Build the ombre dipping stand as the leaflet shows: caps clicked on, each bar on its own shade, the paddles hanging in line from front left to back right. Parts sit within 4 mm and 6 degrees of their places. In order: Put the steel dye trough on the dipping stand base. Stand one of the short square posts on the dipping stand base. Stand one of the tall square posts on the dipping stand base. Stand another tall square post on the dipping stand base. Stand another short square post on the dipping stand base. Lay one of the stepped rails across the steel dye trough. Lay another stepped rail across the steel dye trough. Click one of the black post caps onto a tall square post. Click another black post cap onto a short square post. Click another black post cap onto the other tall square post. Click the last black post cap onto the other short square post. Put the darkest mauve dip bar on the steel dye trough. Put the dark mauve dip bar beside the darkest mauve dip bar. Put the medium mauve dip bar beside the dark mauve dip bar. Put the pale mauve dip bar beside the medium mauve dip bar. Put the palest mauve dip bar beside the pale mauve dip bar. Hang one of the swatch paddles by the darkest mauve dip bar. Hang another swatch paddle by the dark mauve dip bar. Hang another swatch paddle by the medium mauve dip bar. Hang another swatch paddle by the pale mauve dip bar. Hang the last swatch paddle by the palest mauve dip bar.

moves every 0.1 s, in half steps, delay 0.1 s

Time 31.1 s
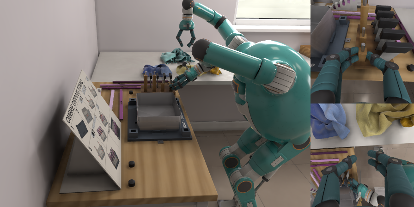C527 R550606665498600499600502506025t500478645i512521646m488521646e609579699 L527644594417556493492500600015t500517646i512484647m488485647e553580534

Lt500489495i500508497m500508497
Lt500490496
hold
hold
L500486500
L500468500
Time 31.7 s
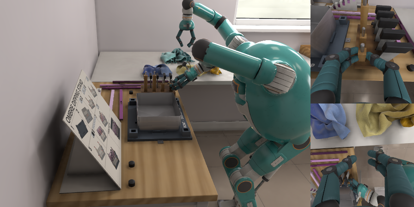C527 R550606665498600499600502506025t500478645i512521646m488521646e609579699 L527644594417556493492500600014t500515645i512485646m488485646e553580534

L500444500
L500430496
L504428475
L509440451
L514474428
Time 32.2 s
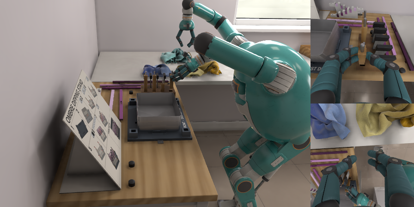C527 R550606665498600499600502506025t500478645i512521646m488521646e609579699 L528629592417556493492500600014t500515645i512485646m488485646e554571529

L516506416
L515528422
L513534435e497494462
L507534459e505484487
L503526481498500499500e504490500
